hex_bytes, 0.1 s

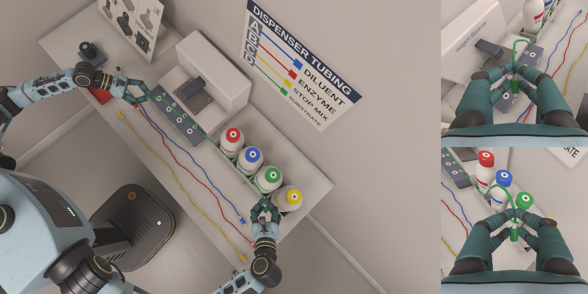R 155 936 46, 11 56 82, 97 -25 5, 0, tips 19 -6 131, 19 7 132, -19 12 130, -19 -13 130. L -278 977 463, 83 55 -9, -24 20 -95, 0, tips 19 1 130, 19 -8 131, -19 -12 131, -19 13 131. Base. Camera 1197, 1 97 26, 100 -1 0

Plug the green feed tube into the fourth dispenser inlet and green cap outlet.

86E81981F7718CF884FFF80080080080080080080080080080080080081E8888A08948D9782FFF800800800800800800800800800800800800800800800
